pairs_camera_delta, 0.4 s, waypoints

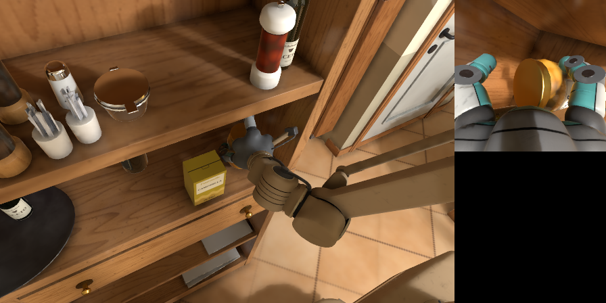R 44 -39 767, -23 -51 83, 2 85 52, 98, tips 0 -65 120, 50 29 120, -49 28 120. Camera 714, 7 -57 -82

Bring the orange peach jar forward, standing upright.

position x=+16 y=+38 z=-7 rotation rx=-0.2 ry=+0.2 rz=+0.0 grip=-15 thumb thumb_x=+0 thumb_y=+1 thumb_z=+0 index index_x=-13 index_y=-7 index_z=-1 middle middle_x=+13 middle_y=-7 middle_z=-1
